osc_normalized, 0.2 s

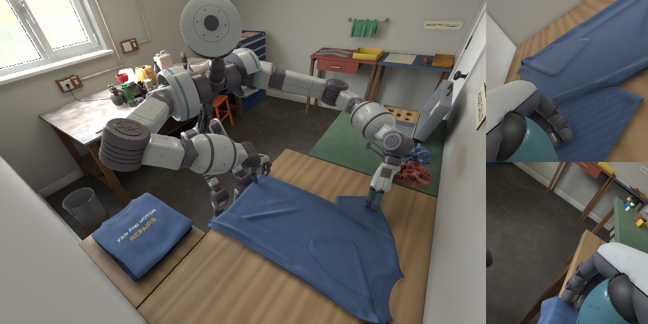R 438 -19 21, 0 1 -100, -28 96 1, 51, tips 21 22 153, 30 93 154, 6 94 154. L 871 227 22, 1 -3 -100, -36 93 -3, 49, tips 21 -23 153, 30 -93 155, 6 -93 154. Base. Camera 1077 -550 797, -64 44 -63, 61 78 -8

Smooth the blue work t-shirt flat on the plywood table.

[0.001, -0.001, -0.002, 0.000, 0.000, 0.000, 0.18, 0.000, 0.000, 0.000, 0.000, 0.000, 0.000, 0.000, -0.007, 0.000, 0.002, -0.003, -0.001, 0.000, 0.000, 0.000, 0.18, 0.000, 0.000, 0.000, 0.000, 0.007, 0.001, 0.001, 0.008, -0.001, 0.000, 0.000, 0.000]
